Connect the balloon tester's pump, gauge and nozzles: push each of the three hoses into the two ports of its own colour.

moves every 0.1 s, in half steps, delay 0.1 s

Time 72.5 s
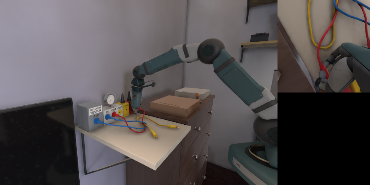C511 R498567459507575566466564431001t519535606i519557607m507545563e570487393

R497496501510504516500
R497498501t501513494i503485490
Rt501515493i504484489
R500500500m500500501
hold
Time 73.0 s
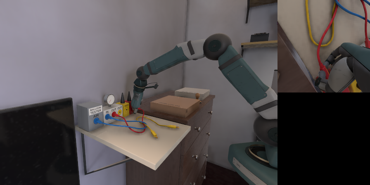C511 R498566459502571571458565437001t519535606i519557607m507545562e573483391

Rt500512494i503486490
Rt500512495i503486491
hold
R500504500t501514494i503484489
R500508500t501515493i503484488
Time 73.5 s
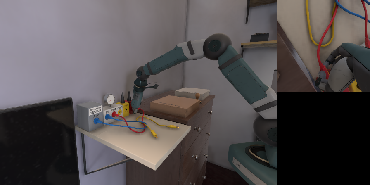C511 R498567459502571571458565436001t518535606i519557607m507545563e573483391

R500508500
R500504500
hold
Rt501511495i502486490m500500499
Rt501512495
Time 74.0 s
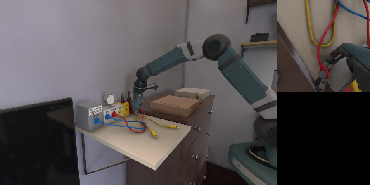C511 R498568459502571571458565436001t518535606i519557607m507545563e573484391

R499500502t501513494i503484489
Rt501514493i502484488
R496498505t501513494i503485489
R493498505t501510496i503487491
R495498506t501512495i503486490
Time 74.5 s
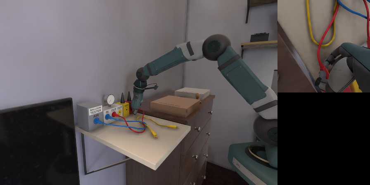C511 R497568460502571571458565436001t518535606i519557607m507545562e572484391

Rt500508497i502488492
R499500502
Rt500510496i501487491
R500504500500500500500t500513494i497487490
Rt501515493i498486490m500500501
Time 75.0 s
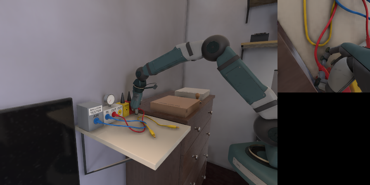C511 R497567461502570571458565437002t519534606i524556607m507545562e572484391

Rt501516492i501484489
hold
hold
R497498501
R495496502
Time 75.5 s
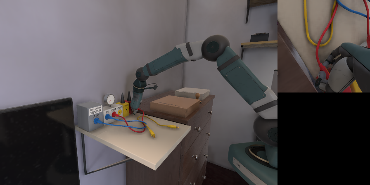C511 R497568461502570571458565437001t518534606i519556607m507545563e572484392

R491496505
R490496506
R491496505
hold
hold
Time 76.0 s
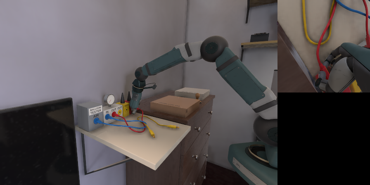C511 R496567461502571571458565437001t518534606i520557607m507545563e571485392

hold
R494498504
R490498506
R487498509
R485496513
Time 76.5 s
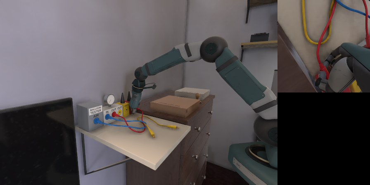C511 R495567461502571571458565436001t518534606i520557607m507545563e571485392

R483494516
R482496518t501514494
Rt501515492i502485491
R488498512
hold
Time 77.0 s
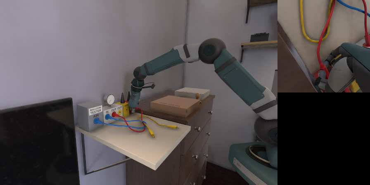C511 R494567463502571571458565436001t520535605i520557607m507545563e569487393

hold
R496500503
R504500497
R504500495
hold
R503500499t501512494i502488493m500500499
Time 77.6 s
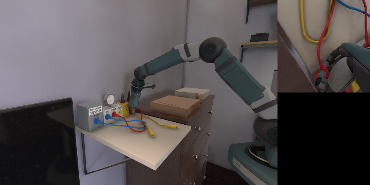C511 R494567462501570571458565437001t518535605i519557608m507545563e570486393

Ri502487492
Rt501508496i502491495
Rt500503499i500497499m500500501
Rt500499500i499501500m500500501
R500500500t500496501i499503499
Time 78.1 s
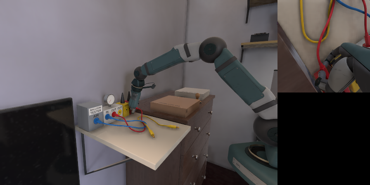C511 R494567462502570571458565437002t518535606i519558608m507545563e570486393

Rt500495501i499504499
R502500496t499492501i498509499m500499505
R506496492t499495501m500499506
R515492483t499498500i499504500m500500506
R523484476m500500506
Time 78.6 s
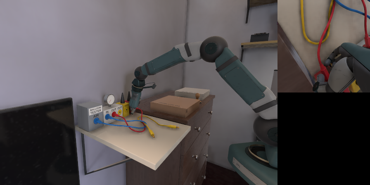C511 R495566461501570571458565437014t518526607i517568607m507544568e571485392

R529472468m500499505
R529458459499504502500
R530454439498514508500m500500502
R528458416497526516500
R526470392491538522500
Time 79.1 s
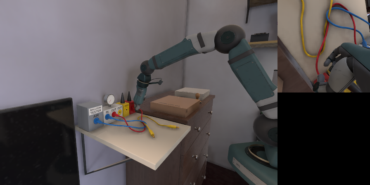C511 R503558450503571570451562439013t517527607i517567607m507543574e580477384

R524484378487546527500
R521500376481552531500
R518512382475558532500
R516526390469564532500
R515536398463568531500
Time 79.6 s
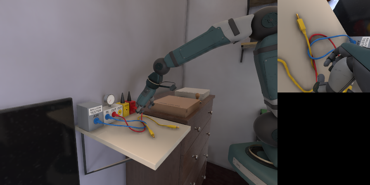C511 R509557420511582556415537462013t517527607i517567607m507544574e597469368

R514540404461568530500
R513536410462562528500
R510528429470546521500
R507520450478530514500
R502510474488516507500
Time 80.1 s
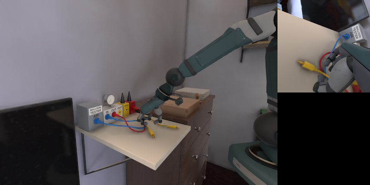C511 R513566398511597522401510503013t517527607i517567607m507544574e607467362

hold
R499500497
hold
hold
hold
R501518498
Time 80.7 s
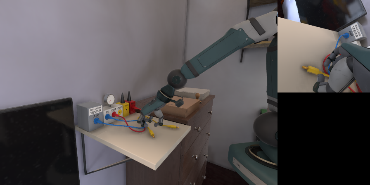C511 R513567396510598518401509507013t517527607i517567607m507544574e608467362

R499536497501500503500
R498542499
R498534499
R500520500
hold
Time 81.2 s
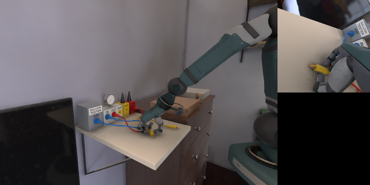C511 R513575396509598519401507507013t517527607i517567607m507544574e604468363

hold
hold
Rt500505500i500495500
hold
Ri501495500
Ri501495500
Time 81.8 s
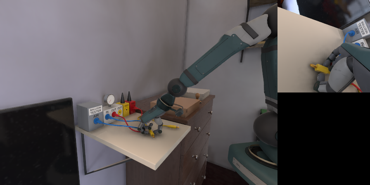C511 R513575396509598519401507507008t517530607i518564608m507544574e603468364

Ri500495500
Rt500502500i500495500
Rt500501499i500498499
Rt501508495i501493495m500500498
Rt502514492i503487491m500500497
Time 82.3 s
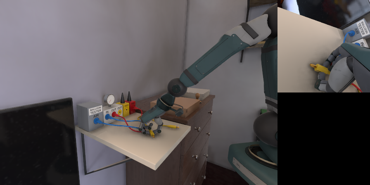C511 R513575396509598519401507507004t517532607i518559608m507544574e603468364

Rt502515492i503486491m500500497
Rt502514493i503485492m500500497
Rt502515493i503485492m500500497
Rm500500497
Ri503484491m500500497
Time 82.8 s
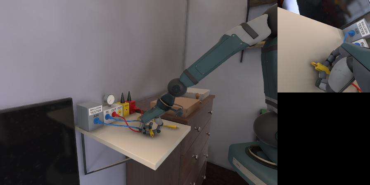C511 R513575396509598519401507507000t517535605i519557607m507544570e603468364

hold
R500500500496508503500t502511494i503487492m500500497
R499502497488520507500t502509496i502489494m500500497
R496504494479536512500t501508497i502490495m500500497
R493506492467552517500t501507497i502491495m500501498
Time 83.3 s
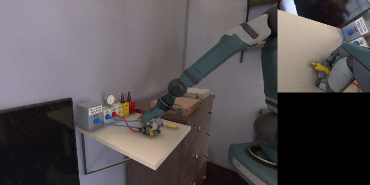C511 R513575395508599515401506513001t518535605i518557608m507544565e603468364

R494506490460564523500t501506497i502492495
R492506489456566525500m500501499
R493506488457564528500t501505498i501493496
R491506487457560532500
R493506488464550533500
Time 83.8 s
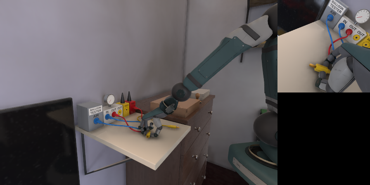C511 R510576391487597482420500560002t517535605i519558607m507545563e604468363

R494508490471538528500i501493497
R496508494482522518500t502504499
R498508495492510507500
hold
hold
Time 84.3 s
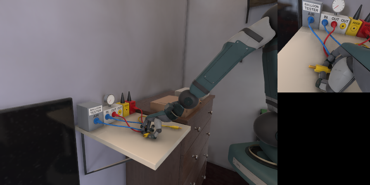C511 R507576389461587470441501580002t517534605i519558607m507545563e604467363

R501508498500500500500
hold
hold
R498506499
R495502502499502497500t502508496i502489494m500500501
R491490505495504497500t503514493i503485490
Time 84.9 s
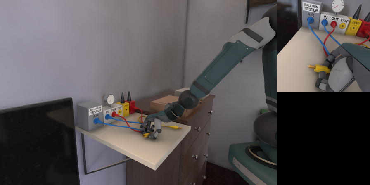C511 R507576389460586470441501581002t517534605i519558607m507545563e604468363

R488474507488510496500t503515493i502484490
R488458512480520495500t503516492i502483490
R481452520471530490500i503484490m500500499
R472452535461544485500
R465456549453558482500
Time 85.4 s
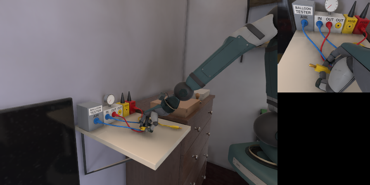C511 R504569391459584463453515587001t517535605i519557607m507545563e606467363

R460464563449570477500
R461474574450578475500
R466486583452584472500
R471496586458584468500
R473504582463578466500
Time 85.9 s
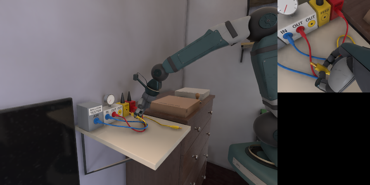C511 R494560407449575457515556581001t518534606i519557607m507545563e593470370

R471512577471572468500
R470520565477558471500
R470528552484544474500
R470528539488530479500
R472524531492520485500
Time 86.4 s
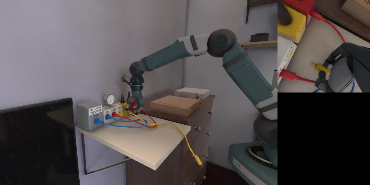C511 R487564425449580468569560541001t518535606i519557607m507545563e570482384

R479514521495512491500
R486508511
R494502504
hold
hold
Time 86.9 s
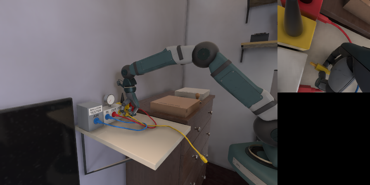C511 R482568430452583470577556531001t518535606i519557607m507545563e562491390

hold
hold
hold
R499498502499490502500
R498498504500478504500
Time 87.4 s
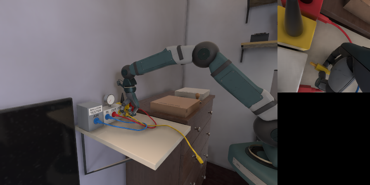C511 R482568430452583470577556532001t518535606i519557607m507545563e562490390

R498498508501468507500
R496500509501464507500
R494500508500472504500
R494500508501482503500
hold
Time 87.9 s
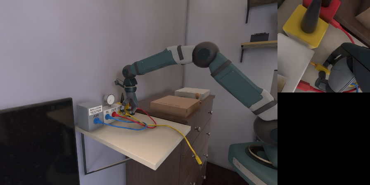C511 R481568431457581460564559549001t518535606i519557607m507545563e562491391

hold
hold
hold
hold
hold
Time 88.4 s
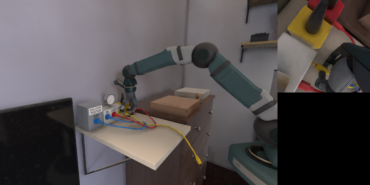C511 R481568432458581458562559551001t518535606i519557607m507545563e562491391

R496500503498496499500
R493500505499494497500
R492500507
R492500507498498499500
hold
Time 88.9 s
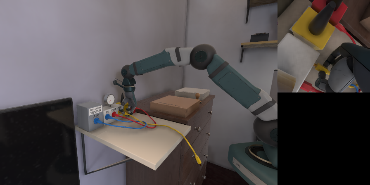C511 R480568433460581457562559553001t518535606i519557607m507545563e561493392

R497500501500500500500t501516493i503484489
hold
hold
hold
hold
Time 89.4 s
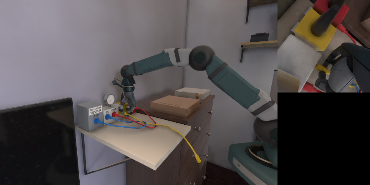C511 R479567433460581456562559553001t518535606i519557607m507545563e560493392

R499500502504506506500
R496500503509512513500
R497498501511516519500
R496500503511516519500
R494500504509516518500
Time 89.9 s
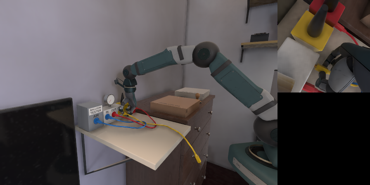C511 R479567433451579463561561551001t517535606i519557607m507545563e563490390

R491498505507514517500
R488496507505508512500
R486498511
R483498512
R480496513
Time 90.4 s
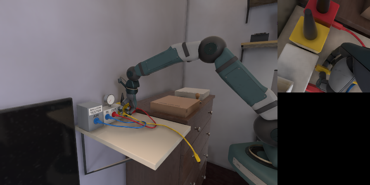C511 R477567435440575473559565549001t516535607i519557607m507545563e566486388

hold
Rt505516490i502484491
hold
hold
hold
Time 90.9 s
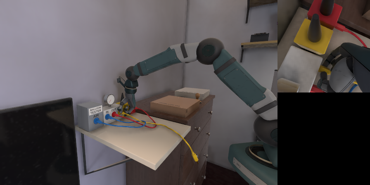C511 R475567436440575473559565549000t514536606i520557607m507545563e565488389

R492498503
hold
R494498504
R498498499
R504500495
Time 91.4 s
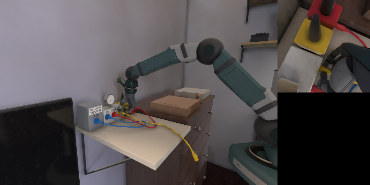C511 R475567436440575473559565549000t514536605i520557607m507545563e565488389

hold
hold
hold
hold
Rt504514492i502485490
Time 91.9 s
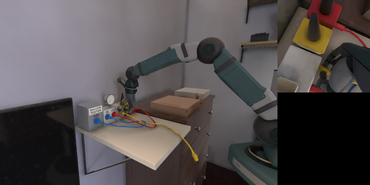C511 R475567436440575473558565549000t516536606i520557608m507545563e566487388

Rt501506497i500493496
Rt500499500i501500500
Rt500498500i500502500
Rt500496500i500504500
Rt501493499i499508499m500499504
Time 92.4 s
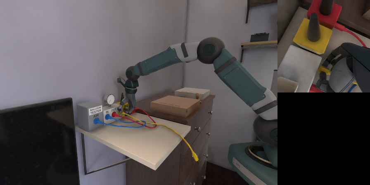C511 R476567436440575473558565549003t515534606i520559608m507545563e566487388

Rt501494500i498508499m500498507
Rt502498501i499504500m500498507
Rt501500501m500500506
Rm500501505
hold
